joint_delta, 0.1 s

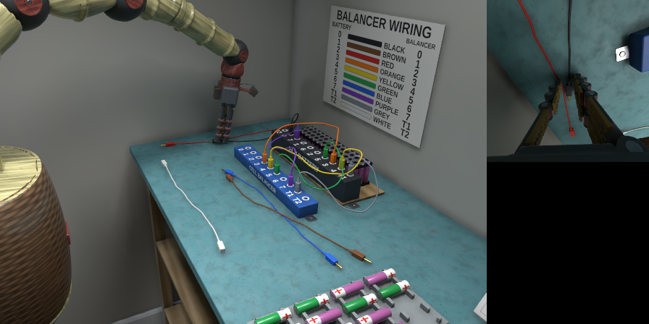R joints -22 56 26 41 7 66 -144, 719 308 26, -17 6 -98, -30 -95 0, 25. Torso joints 300. Base. Camera 239 -877 576, 38 80 -45, 90 -43 0

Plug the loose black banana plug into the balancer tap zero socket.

R500507498496500500504475 B500500500
